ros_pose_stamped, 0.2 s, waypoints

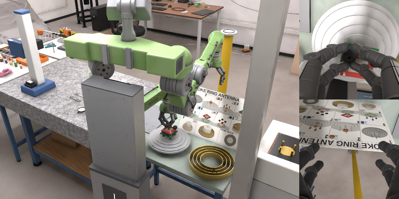R 590 -214 344, 0 0 -100, 0 100 0, 100, tips 18 -58 146, 18 58 147, -18 58 147, -18 -58 147. L 350 -38 124, 0 0 -100, 7 -100 0, 2, tips 18 9 144, 18 -8 145, -18 -7 143, -18 9 145. Base. Camera -971 -641 1139, 76 41 -50, 47 -88 -2
right_pose: {position: {x: 0.5901, y: -0.2139, z: 0.3443}, orientation: {x: 0.000, y: -1.000, z: 0.000, w: 0.001}}
right_gripper: {position: 0.1000}
right_thumb: {thumb_x: 0.0184, thumb_y: -0.0581, thumb_z: 0.1464}
right_index: {index_x: 0.0184, index_y: 0.0579, index_z: 0.1469}
right_middle: {middle_x: -0.0184, middle_y: 0.0579, middle_z: 0.1469}
right_ring: {ring_x: -0.0184, ring_y: -0.0579, ring_z: 0.1469}
left_pose: {position: {x: 0.3496, y: -0.0384, z: 0.1242}, orientation: {x: 0.999, y: 0.037, z: 0.000, w: 0.001}}
left_gripper: {position: 0.0016}
left_thumb: {thumb_x: 0.0185, thumb_y: 0.0095, thumb_z: 0.1440}
left_index: {index_x: 0.0184, index_y: -0.0082, index_z: 0.1445}
left_middle: {middle_x: -0.0184, middle_y: -0.0068, middle_z: 0.1434}
left_ring: {ring_x: -0.0184, ring_y: 0.0090, ring_z: 0.1447}
base: {forward: 0.0000, left: 0.0000, turn_left: 0.000}

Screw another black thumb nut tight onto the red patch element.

right_pose: {position: {x: 0.5898, y: -0.2141, z: 0.3444}, orientation: {x: 0.000, y: -1.000, z: 0.001, w: 0.000}}
right_gripper: {position: 0.1004}
right_thumb: {thumb_x: 0.0184, thumb_y: -0.0583, thumb_z: 0.1471}
right_index: {index_x: 0.0184, index_y: 0.0582, index_z: 0.1469}
right_middle: {middle_x: -0.0184, middle_y: 0.0582, middle_z: 0.1469}
right_ring: {ring_x: -0.0184, ring_y: -0.0575, ring_z: 0.1469}
left_pose: {position: {x: 0.3487, y: -0.0380, z: 0.1295}, orientation: {x: 0.999, y: 0.037, z: 0.000, w: 0.001}}
left_gripper: {position: 0.0314}
left_thumb: {thumb_x: 0.0189, thumb_y: 0.0238, thumb_z: 0.1465}
left_index: {index_x: 0.0184, index_y: -0.0237, index_z: 0.1463}
left_middle: {middle_x: -0.0184, middle_y: -0.0235, middle_z: 0.1462}
left_ring: {ring_x: -0.0184, ring_y: 0.0238, ring_z: 0.1466}
base: {forward: 0.0000, left: -0.0002, turn_left: 0.000}
